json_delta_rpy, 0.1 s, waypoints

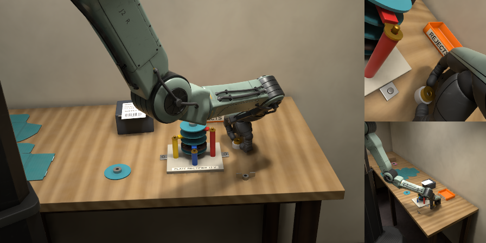R 580 182 854, 7 2 -100, 16 99 4, 23, tips 22 27 129, 22 85 130, 8 53 84, -14 50 75. Base. Camera -135 -673 1528, 46 76 -47, 84 -54 -5

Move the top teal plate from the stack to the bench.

{"arm": {"position": {"x": -3.9, "y": 1.2, "z": 29.9}, "grip": 0.17, "thumb": {"thumb_x": 0.0, "thumb_y": 2.0, "thumb_z": 0.0}, "index": {"index_x": 0.0, "index_y": -3.0, "index_z": 0.0}, "middle": {"middle_x": 0.0, "middle_y": -1.0, "middle_z": 5.0}, "ring": {"ring_x": 0.0, "ring_y": -2.0, "ring_z": 5.0}}, "base": {"forward": 0.9, "left": 0.0, "turn_left": -0.1}}
